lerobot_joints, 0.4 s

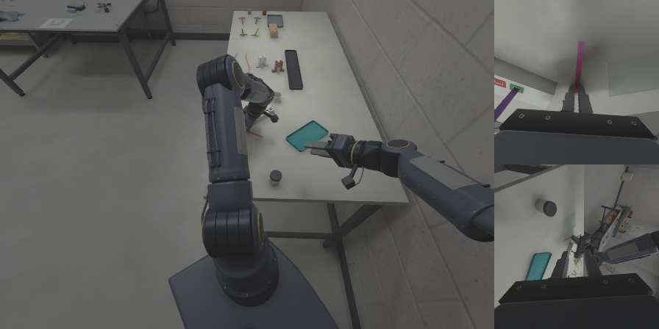R joints -33 61 13 75 43 42 -32, 395 313 213, -26 81 -52, -52 33 79, 30. L joints 57 45 15 74 -54 53 105, 366 654 15, -16 27 -95, -86 -50 0, 7. Torso joints 537. Camera 11 64 719, 30 49 -82, 85 -52 0
{"right_j1.pos": -32.7, "right_j2.pos": 61.1, "right_j3.pos": 13.0, "right_j4.pos": 75.0, "right_j5.pos": 42.9, "right_j6.pos": 42.3, "right_j7.pos": -31.9, "right_grip.pos": 28, "left_j1.pos": 57.2, "left_j2.pos": 44.5, "left_j3.pos": 15.3, "left_j4.pos": 74.3, "left_j5.pos": -54.4, "left_j6.pos": 53.4, "left_j7.pos": 104.6, "left_grip.pos": 6, "t1.pos": 536.5}

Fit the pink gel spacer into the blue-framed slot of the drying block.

{"right_j1.pos": -36.2, "right_j2.pos": 65.5, "right_j3.pos": 12.6, "right_j4.pos": 69.0, "right_j5.pos": 42.4, "right_j6.pos": 41.8, "right_j7.pos": -29.0, "right_grip.pos": 28, "left_j1.pos": 61.4, "left_j2.pos": 34.1, "left_j3.pos": 19.7, "left_j4.pos": 82.6, "left_j5.pos": -45.3, "left_j6.pos": 51.9, "left_j7.pos": 102.8, "left_grip.pos": 0, "t1.pos": 536.5}
